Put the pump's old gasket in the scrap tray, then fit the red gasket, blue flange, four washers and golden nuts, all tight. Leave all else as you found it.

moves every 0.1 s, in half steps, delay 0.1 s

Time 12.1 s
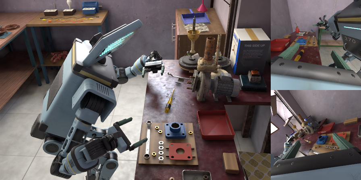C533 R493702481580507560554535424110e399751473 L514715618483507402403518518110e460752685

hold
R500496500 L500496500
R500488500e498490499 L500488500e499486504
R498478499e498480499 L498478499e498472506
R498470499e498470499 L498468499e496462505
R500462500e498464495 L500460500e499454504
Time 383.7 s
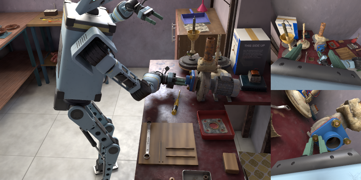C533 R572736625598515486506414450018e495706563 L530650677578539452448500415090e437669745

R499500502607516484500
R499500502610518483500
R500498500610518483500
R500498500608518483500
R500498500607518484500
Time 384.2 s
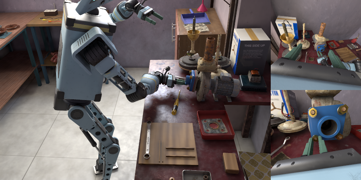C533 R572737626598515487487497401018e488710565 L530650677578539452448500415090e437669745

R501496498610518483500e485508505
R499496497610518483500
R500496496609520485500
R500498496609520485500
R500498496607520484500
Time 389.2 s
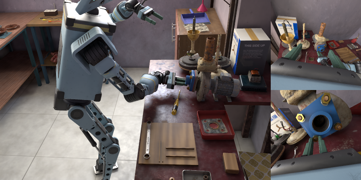C533 R573736626598515487483533407018e486711565 L530650677578539452448500415090e437669745

R500500496536508495500
R500500494539508494500
R500500494539508494500
R500500494538508496500
R500500494536508495500
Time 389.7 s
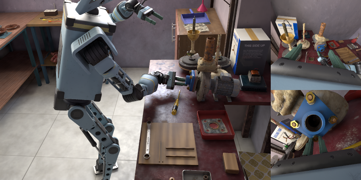C533 R573736626598515488481561423018e484712566 L530650677578539452448500415090e437669745

R500502494532508495500
R500502496520506497500
hold
R500504496506502500500
hold
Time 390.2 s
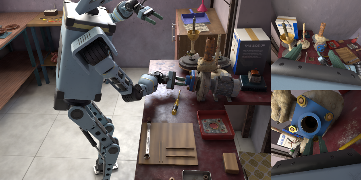C533 R573736626598514487481570431019e484712566 L530650677578539452448500415090e437669745

hold
R500500500500500500500
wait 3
R500500500502500501510
R500500500502500501508
hold
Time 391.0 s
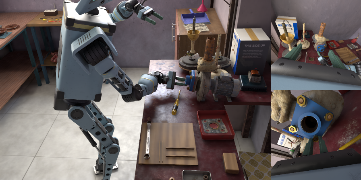C533 R573736626598515487481570431028e484712566 L530650677578539452448500415090e437669745

hold
R500500500
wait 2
R476496501502502501500
R452492502
R437488503502500501500
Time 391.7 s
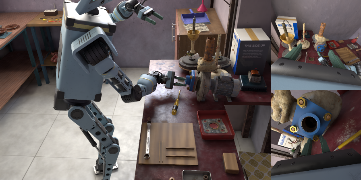C533 R568735626598515487480570432027e481713565 L530650677578539452448500415090e437669745

R437486496504496501515
R449490477510490506500
R466494456516484513500
R482496443519480516500
R491496436521478517500
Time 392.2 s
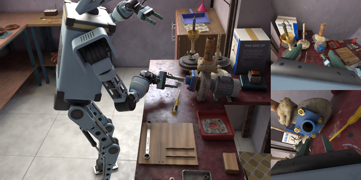C533 R556733619597525500480576438042e473719547 L530650677578539452448500415090e437669745

R493498435524478516500
R493498435524476516500e500478382
R493498435523476518500
R495496436522478520500
R493496441522482520500
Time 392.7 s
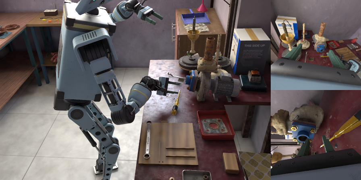C533 R554732601588538527479584451042e472712516 L530650677578539452448500415090e437669745

R493496448520486519500
R493496452518490520500
R495496457517492522500
R496496462516496524500
R495496464516498524500
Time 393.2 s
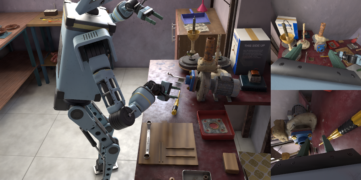C533 R552731588577548542466587464042e473700497 L530650677578539452448500415090e437669745

R495496468514502525500
R496496473514504525500
R496496477512508524500
R495498479511510526500
R496496483510510528500
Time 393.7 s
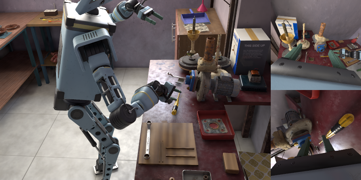C533 R550730581565561545442578478042e476690489 L530650677578539452448500415090e437669745

R497496486508512529500
R496496490508516529500
R495496491508518529500
R496496494505518530500
R497498497505518530500
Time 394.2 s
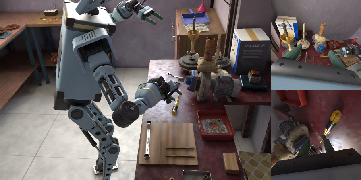C533 R549729578554573541422562492042e480687489 L530650677578539452448500415090e437669745

R496498499505520532500
R496498499505520532500
R494498498505520532500
R494500498503520531500
R496502500503518531500
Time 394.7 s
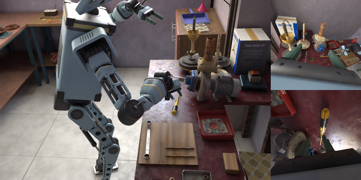C533 R548728578538585536408537510042e485688493 L530650677578539452448500415090e437669745

R494504500505518532500
R494508500505520530500
R496514500503520529500
R497530501503516525500
R499546502502510516500
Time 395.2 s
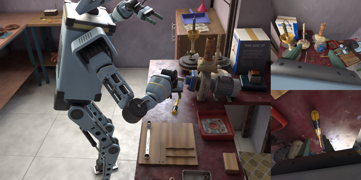C533 R547732578520592534404510528042e489690498 L530650677578539452448500415090e437669745

R499552502502504507500
R499546502
R499528502500500500500
hold
R500500500
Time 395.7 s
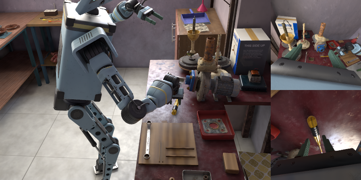C533 R547741578517592534405507529042e488694500 L530650677578539452448500415090e437669745

hold
R500502500
R500516500
R500528500
R501530503498500499500
R502526501
R500520500
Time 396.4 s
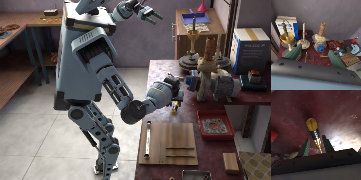C533 R547747579517592534405507529042e487695502 L530650677578539452448500415090e437669745

R500518500
R500510500
hold
hold
R500500500500500500476
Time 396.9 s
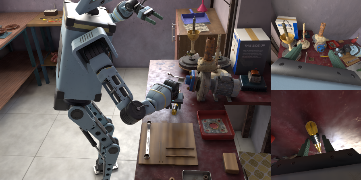C533 R547750578518592534405507529042e486696502 L530650677578539452448500415090e437669745

hold
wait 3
R500500500500500500492
hold
hold
R491488505
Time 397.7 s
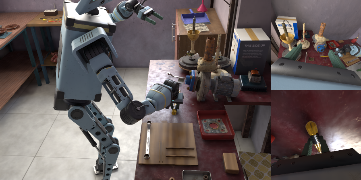C533 R547750578518592534405507529026e486696502 L530650677578539452448500415090e437669745

R480476512
R467480517
R460494521
R467504517
R480508512
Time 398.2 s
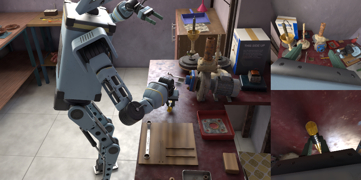C533 R539747582518593534405508529026e484697501 L530650677578539452448500415090e437669745

R489514506
R491516505500500500516
R495512502
hold
hold
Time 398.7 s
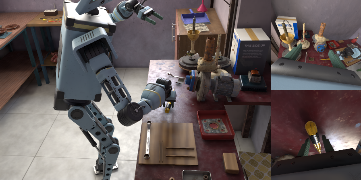C533 R537750584518593534405507529042e483698502 L530650677578539452448500415090e437669745

hold
hold
R500476500
R501452498
R497438492
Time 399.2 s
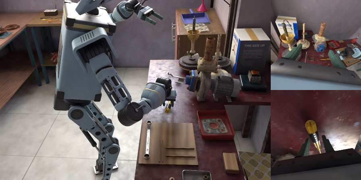C533 R537745583518592534405508529042e484697501 L530650677578539452448500415090e437669745

R490438481499500502540
R479434461500500500540
R470432445500500500540
R463434436500500500533
R462434433
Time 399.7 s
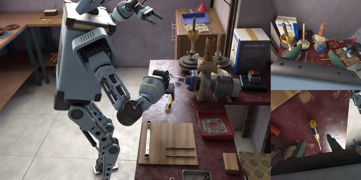C533 R530725570518592533405508530090e482685488 L530650677578539452448500415090e437669745

R463436436
R466440439
R472452452
R481466467
R491484484
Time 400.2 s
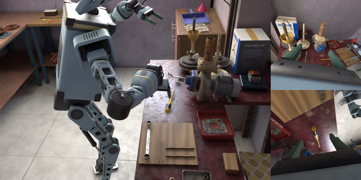C533 R522713558518593533405508530090e475659473 L530650677578539452448500415090e437669745

hold
hold
hold
hold
hold
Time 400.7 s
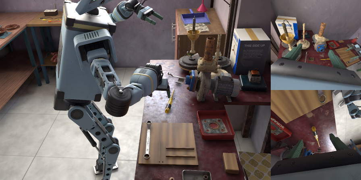C533 R522712557518593534405507530090e474657472 L530650677578539452448500415090e437669745

hold
hold
hold
hold
hold
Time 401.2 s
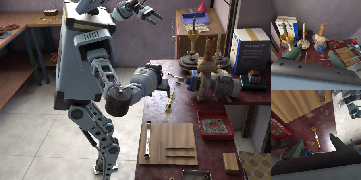C533 R522712557518593533405507530090e474657472 L530650677578539452448500415090e437669745

done
